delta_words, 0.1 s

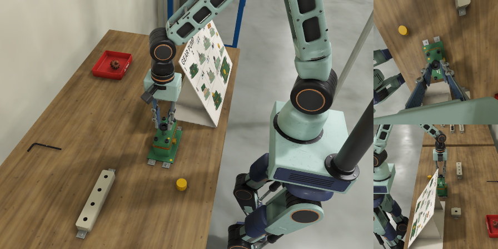R -49 691 667, -1 100 0, -98 -1 21, 27. Base. Camera 822, 3 72 69, 100 -3 0

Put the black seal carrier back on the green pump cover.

R right 1 down 13 tipaway 0 close 25 B500500500
